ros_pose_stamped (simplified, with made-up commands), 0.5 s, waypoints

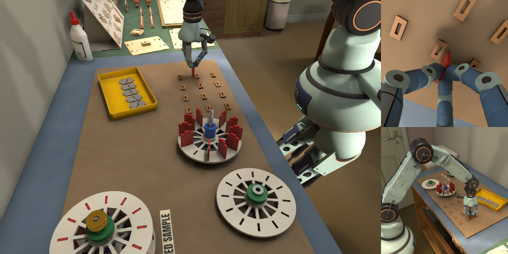R 468 -22 64, -1 0 -100, 98 21 -1, 1, tips 0 -10 147, 6 5 146, -6 5 146. Base. Camera 444 801 487, 3 -75 -66, -100 -4 0
pose: {position: {x: 0.4682, y: -0.0218, z: 0.0641}, orientation: {x: -0.629, y: -0.778, z: 0.001, w: 0.003}}
gripper: {position: 0.0006}
thumb: {thumb_x: 0.0000, thumb_y: -0.0101, thumb_z: 0.1467}
index: {index_x: 0.0055, index_y: 0.0046, index_z: 0.1459}
middle: {middle_x: -0.0061, middle_y: 0.0045, middle_z: 0.1459}
base: {forward: 0.0000, left: 0.0000, turn_left: 0.000}

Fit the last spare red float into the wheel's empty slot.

pose: {position: {x: 0.4668, y: 0.0297, z: 0.1077}, orientation: {x: -0.655, y: -0.756, z: 0.000, w: 0.002}}
gripper: {position: 0.0000}
thumb: {thumb_x: 0.0000, thumb_y: 0.0035, thumb_z: 0.1392}
index: {index_x: -0.0091, index_y: -0.0052, index_z: 0.1351}
middle: {middle_x: 0.0093, middle_y: -0.0059, middle_z: 0.1355}
base: {forward: 0.0001, left: 0.0000, turn_left: 0.000}
